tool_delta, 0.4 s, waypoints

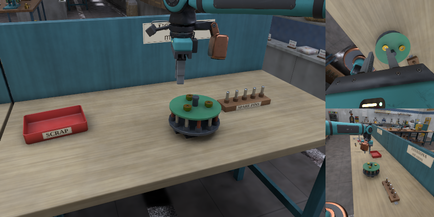R 51 276 699, -1 100 0, -5 0 100, 36. Base. Camera 1294, 0 48 88, 100 0 0

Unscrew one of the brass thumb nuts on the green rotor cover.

R467520536499499570500 B500500500
